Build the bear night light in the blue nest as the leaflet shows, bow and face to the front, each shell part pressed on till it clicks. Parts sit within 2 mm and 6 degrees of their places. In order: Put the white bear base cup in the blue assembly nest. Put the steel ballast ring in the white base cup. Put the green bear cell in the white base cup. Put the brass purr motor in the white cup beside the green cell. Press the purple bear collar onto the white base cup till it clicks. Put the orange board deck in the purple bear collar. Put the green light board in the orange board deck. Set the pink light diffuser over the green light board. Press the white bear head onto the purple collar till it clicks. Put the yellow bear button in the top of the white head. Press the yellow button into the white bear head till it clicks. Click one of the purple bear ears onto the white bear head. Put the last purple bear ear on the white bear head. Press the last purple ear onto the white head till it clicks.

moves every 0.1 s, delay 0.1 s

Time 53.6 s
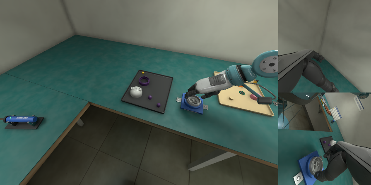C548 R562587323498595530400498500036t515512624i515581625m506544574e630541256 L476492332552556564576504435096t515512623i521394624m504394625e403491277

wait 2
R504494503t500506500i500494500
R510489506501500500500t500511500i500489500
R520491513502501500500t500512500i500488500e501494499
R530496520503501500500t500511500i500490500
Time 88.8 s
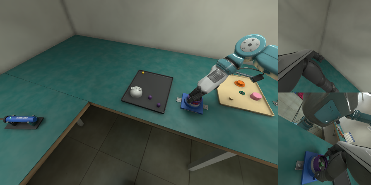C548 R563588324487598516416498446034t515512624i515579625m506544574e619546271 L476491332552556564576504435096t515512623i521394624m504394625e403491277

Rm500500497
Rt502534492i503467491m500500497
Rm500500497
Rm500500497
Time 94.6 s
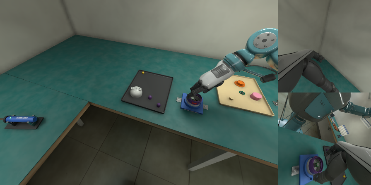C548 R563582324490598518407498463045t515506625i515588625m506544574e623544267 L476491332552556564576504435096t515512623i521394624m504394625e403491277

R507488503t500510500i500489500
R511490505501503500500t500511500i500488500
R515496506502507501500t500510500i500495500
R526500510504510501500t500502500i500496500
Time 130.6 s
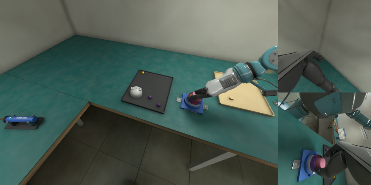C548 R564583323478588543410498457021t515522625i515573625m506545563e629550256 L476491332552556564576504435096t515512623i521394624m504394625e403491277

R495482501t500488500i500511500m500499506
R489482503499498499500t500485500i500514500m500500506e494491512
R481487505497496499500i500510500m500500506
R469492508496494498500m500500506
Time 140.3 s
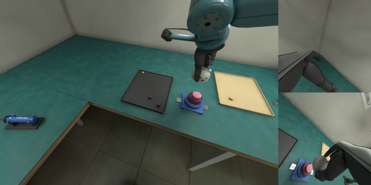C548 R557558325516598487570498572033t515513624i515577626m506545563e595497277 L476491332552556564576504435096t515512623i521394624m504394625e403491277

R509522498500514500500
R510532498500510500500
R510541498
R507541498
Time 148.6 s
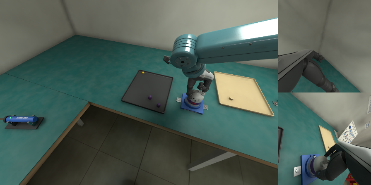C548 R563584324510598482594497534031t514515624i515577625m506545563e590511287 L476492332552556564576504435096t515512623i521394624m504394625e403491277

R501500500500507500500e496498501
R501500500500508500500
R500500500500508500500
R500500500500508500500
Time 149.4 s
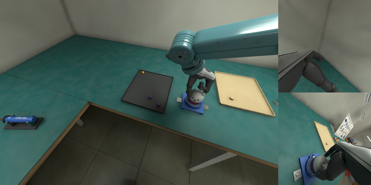C548 R563583324506598481598497518031t514515624i515577625m506545563e588511287 L476491332552556564576504435096t515512623i521394624m504394625e403491277

hold
hold
Rt502518497i503483497
R500499500t499500500i501500500
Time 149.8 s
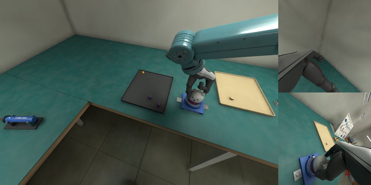C548 R563583324506598481598497518031t515515624i513577625m506545563e588511287 L476491332552556564576504435096t515512623i521394624m504394625e403491277

Rt499499500i501501500
Rt499499500i500501500
Rt499499500i500501500
R500499500501500500500t499498500i500502500
R501496499503499501500t499492500i500508500m500499504
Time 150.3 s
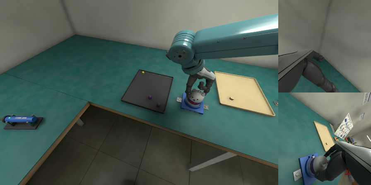C548 R563583324506598481598497517035t515512624i514580625m506545563e588511287 L476491332552556564576504435096t515512623i521394624m504394625e403491277

R501491499506497502500t500492500i500511500m500500506
R500484498508495502500t501494500i501507500m500500506
R500479498508494502500t501498500m500500506
R500478499506496501500t501500500m500499505
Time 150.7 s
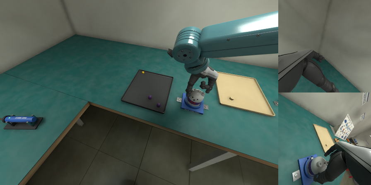C548 R563579324505599489598498521047t514505624i514589625m506545568e591508285 L476491332552556564576504435096t515512623i521394624m504394625e403491277

R500481500502499501500i500499500m500499504
R500489500t500501500
hold
Rm500500501
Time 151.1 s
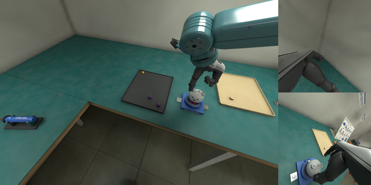C548 R563571324503600494597498524046t515505624i515588625m506544573e594504282 L476491332552556564576504435096t515512623i521394624m504394625e403491277

R500500500
hold
Rt500498500i501503500m500500504
Rt500493500i502509500m499501520
Rt500487500i504513500m498529544
Rt500485499i505512500m498554546
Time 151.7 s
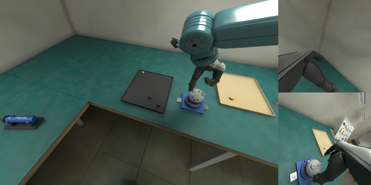C548 R563571324503600494597498524052t515501625i516594626m506543586e594504282 L476491332552556564576504435096t515512623i521394624m504394625e403491277

Ri504509499m499554531
Rm500540509
Rm500519500
hold
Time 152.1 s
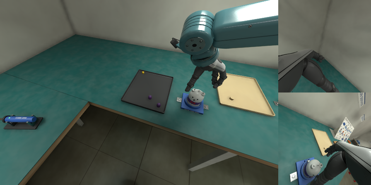C548 R563571324503600494597498524096t515489623i521605624m504600626e594504282 L476491332552556564576504435096t515512623i521394624m504394625e403491277

Rt500499500
R500504500t500509501i500492501m500493500
R500511500t500515501i500486501m500488500
R500517500t500513501i500486501m500488500
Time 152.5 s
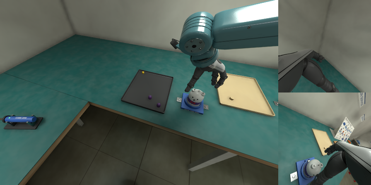C548 R563573324503600494597498524096t515491624i521601625m504602625e594504282 L476491332552556564576504435096t515512623i521394624m504394625e403491277

R500520500t500510501i500491500m500489500e498508505
R500522500t500505500m500495500e497507505
R500521500t500504499i500499500m500501500
R500521500t501511498i500510501m500513501
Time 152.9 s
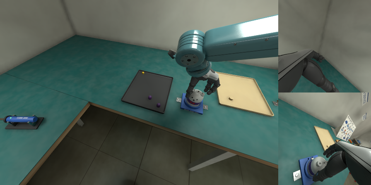C548 R563582324503600494597498524069t515505626i521589626m504590625e593509284 L476492333552556564576504435096t515512623i521394624m504394625e403491277

R500518501t500495499i500508500m500498500
R500513500t500498499i500499499m500496499
Rm500491499
Ri500496498
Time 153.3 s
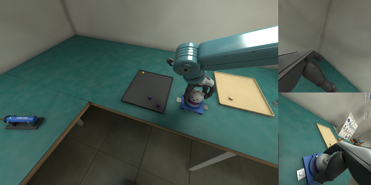C548 R563589324503600494597498524072t515505624i521593627m504591625e593513286 L476492332552556564576504435096t515512623i521394624m504394625e403491277

Rt500505500i500503499m500498500
Rt500500501i500498500
hold
Rt500498500
hold
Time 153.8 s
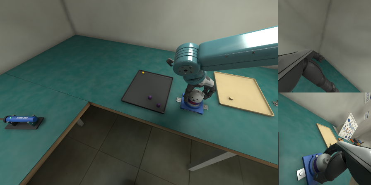C548 R563589324503600494597498524068t515506625i521590626m504589625e593513286 L476492332552556564576504435096t515512623i521394624m504394625e403491277

hold
Rt500504500i500496500m500495500
Rt500505500
Rt500505500i501496500m500495500
Rt500505500i501496500m500495500
Rt500505500i500496500m500495500
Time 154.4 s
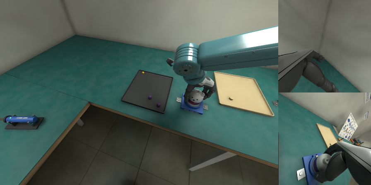C548 R563589324503600494597498524060t515509624i521585626m504584625e593513286 L476492332552556564576504435096t515512623i521394624m504394625e403491277

Ri500495500m500495500
Rt500499500i500495500m500495500
Ri500495500m499500500
Rt500505500i500497500m500499500
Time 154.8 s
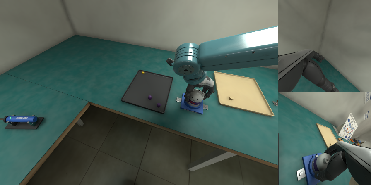C548 R563589324503600494597498524053t515512624i521580626m504579625e593513286 L476492332552556564576504435096t515512623i521394624m504394625e403491277

Rt501520498i500491499m500496499
Rt502531494i499483497m500491498
Rt503533492i499479495m500489497
R500500500500498500500t503533492i499476495m500487497
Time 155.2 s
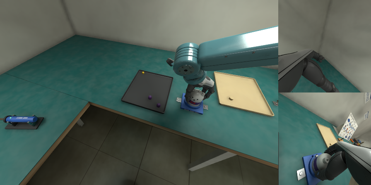C548 R563589324503600494597498524049t515515624i521579626m504579625e593513286 L476492332552556564576504435096t515512623i521394624m504394625e403491277

R500500500500494500500m501487497
R500500500500491500500
R500500500500490500500t503533491
R499500500500490500500
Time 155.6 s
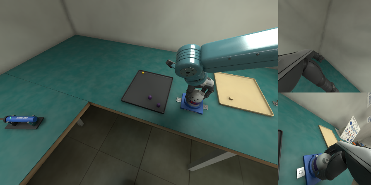C548 R563589324504600494594498533048t516515625i521578626m504577625e594512285 L476492332552556564576504435096t515512623i521394624m504394625e403491277

R499500500500489500500
R499500501500489500500
R499500501500490500500
R499500501500492500500t498533491i500476494
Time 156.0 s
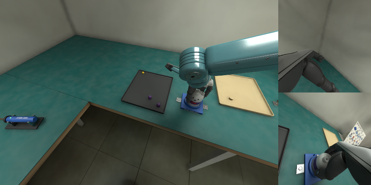C548 R563589324505600494589498546048t518515624i521579626m504577625e596512284 L476492332552556564576504435096t515512623i521394624m504394625e403491277

R499500501500495500500
hold
hold
hold
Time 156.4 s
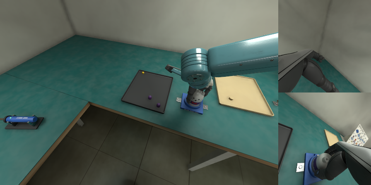C548 R563589324505600494586498551048t517515624i521578625m504577625e597512283 L476492332552556564576504435096t515512623i521394624m504394625e403491277

hold
R499500501501496500500
R499500500501494500500
R499500500500495500500e501496498
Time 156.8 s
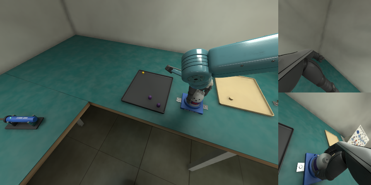C548 R563589324506600495584498554048t516515624i521578625m504577625e598511283 L476492332552556564576504435096t515512623i521394624m504394625e403491277

hold
hold
hold
hold
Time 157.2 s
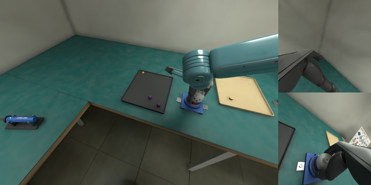C548 R563588324506600495583498556048t515515624i521578625m504577625e598510283 L476492332552556564576504435096t515512623i521394624m504394625e403491277

R499500500500503500500
R499500500500506500500
R500500501500505500500
R500500500
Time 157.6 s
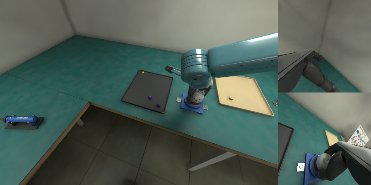C548 R563589324506600495586498552048t514515624i522578625m504577625e597511283 L476492332552556564576504435096t515512623i521394624m504394625e403491277

R500500500
hold
hold
R500500500500504500500
R500500500500506500500
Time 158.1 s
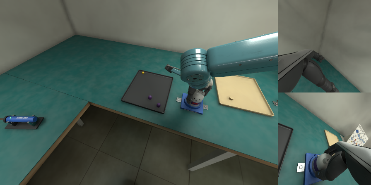C548 R563589324506600495586498550048t513515624i522578625m504577625e597511283 L476492332552556564576504435096t515512623i521394624m504394625e403491277

R500500500500505500500
hold
hold
Rt504534491i498478495
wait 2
R500499500t502518498i500489499m500494499
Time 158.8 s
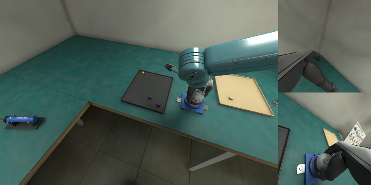C548 R563589324505600494589498545048t513515624i521578625m504577625e596511284 L476492332552556564576504435096t515512623i521394624m504394625e403491277

Rt499500500i501500500m500499500
Rt500499500i501501500m500501500
R500499500t500499500i500501500m500502500
R500499500t500499500i500502500m500502500
R500497500t500498500i500502500m500503500
R500490500t501492500i499508500m500508500
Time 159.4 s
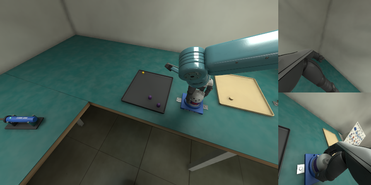C548 R563588324505600494589498545053t513512624i522580626m504580625e596511284 L476492332552556564576504435096t515512623i521394624m504394625e403491277

R500482500i499509500m500508500
R500473500t502495500i499506500
R500467500e502481490
R500471500
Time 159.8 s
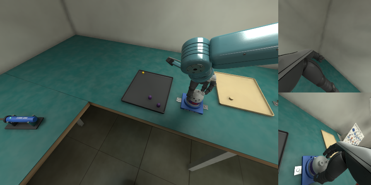C548 R563581324505600495589498545068t514505625i521588626m504588625e597508282 L476492332552556564576504435096t515512623i521394624m504394625e403491277

R500479500
R500489500
hold
hold
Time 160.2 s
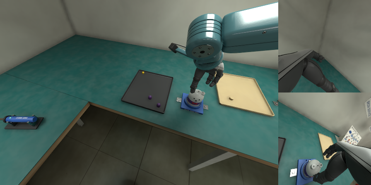C548 R563571324505600494589498545068t515505624i521588626m504588625e597503279 L476491332552556564576504435096t515512623i521394624m504394625e403491277

hold
hold
R500508500
R500516500
R500521500
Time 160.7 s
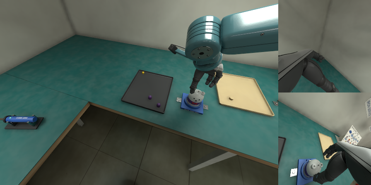C548 R563574324505600494589498545068t515505624i521588626m504588625e597503280 L476491332552556564576504435096t515512623i521394624m504394625e403491277

R500522500
R500523500
R500523500
R500519500e498506504
